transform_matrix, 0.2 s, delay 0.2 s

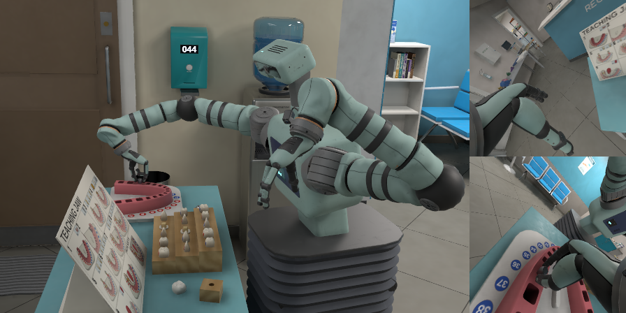R 486 -452 67, -1 0 -100, -91 42 1, 6, tips 12 26 104, 13 53 106, 5 36 62. L 318 448 360, 0 -1 -100, -86 -50 0, 81, tips 13 10 103, 18 -89 104, 3 -90 105. Base. Camera 669 1290 736, -28 -91 -32, -96 29 3
right matrix: -0.422 -0.906 -0.007 0.486 -0.906 0.422 0.003 -0.452 0.000 0.007 -1.000 0.067; gripper: 0.006; thumb: 0.012 0.026 0.104; index: 0.013 0.053 0.106; middle: 0.005 0.036 0.062
left matrix: 0.503 -0.864 0.003 0.318 -0.864 -0.503 -0.005 0.448 0.006 0.000 -1.000 0.360; gripper: 0.081; thumb: 0.013 0.010 0.103; index: 0.018 -0.089 0.104; middle: 0.003 -0.090 0.105
base: 0.000 0.000 0.000

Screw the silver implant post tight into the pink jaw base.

right matrix: -0.422 -0.906 -0.006 0.486 -0.906 0.422 0.003 -0.452 0.000 0.007 -1.000 0.067; gripper: 0.000; thumb: 0.014 0.038 0.101; index: 0.016 0.036 0.101; middle: 0.005 0.036 0.059
left matrix: 0.503 -0.864 0.003 0.318 -0.864 -0.503 -0.006 0.448 0.007 0.001 -1.000 0.360
